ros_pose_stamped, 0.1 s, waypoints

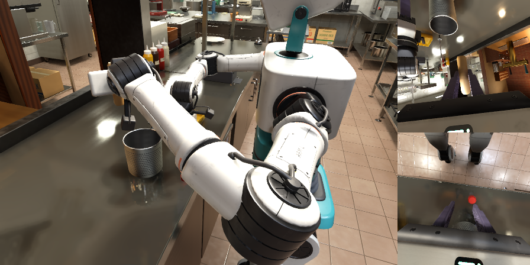R 368 57 61, 1 -2 -100, 9 100 -2, 56. L 505 188 374, 57 -73 -38, 78 62 0, 26. Base. Camera 147 754 620, 20 -83 -52, -97 -24 2
right_pose: {position: {x: 0.3677, y: 0.0565, z: 0.0610}, orientation: {x: 0.046, y: 0.999, z: -0.011, w: 0.004}}
right_gripper: {position: 0.0561}
left_pose: {position: {x: 0.5046, y: 0.1883, z: 0.3743}, orientation: {x: 0.360, y: 0.747, z: -0.245, w: 0.502}}
left_gripper: {position: 0.0261}
base: {forward: 0.0000, left: 0.0000, turn_left: 0.000}

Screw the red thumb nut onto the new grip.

right_pose: {position: {x: 0.3609, y: 0.0830, z: 0.0555}, orientation: {x: -0.126, y: 0.992, z: 0.001, w: 0.002}}
left_pose: {position: {x: 0.5049, y: 0.1885, z: 0.3739}, orientation: {x: 0.361, y: 0.747, z: -0.244, w: 0.503}}
left_gripper: {position: 0.0000}
base: {forward: 0.0001, left: -0.0001, turn_left: 0.000}
